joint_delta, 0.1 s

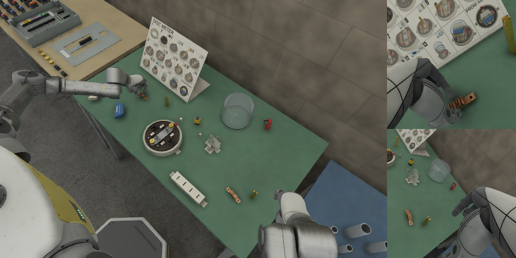R joints 33 106 -41 126 94 -37 7, 525 -438 312, 0 0 -100, 87 50 0, 54, tips 11 2 134, 16 99 135, 7 47 80, -11 43 71. L joints 33 60 -58 87 33 -41 57, 678 441 28, 0 1 -100, -100 -8 0, 12, tips 15 -30 134, 16 -71 135, 7 -47 80, -11 -43 71. Torso joints 870. Base. Camera 229 -372 1044, 39 36 -84, 68 -73 1

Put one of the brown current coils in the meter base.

R500500500500500501500501t500500500i500500500m500500500r500500499 L497495500493495504500494t501496500i501505500m500500500r500500500 B500500500
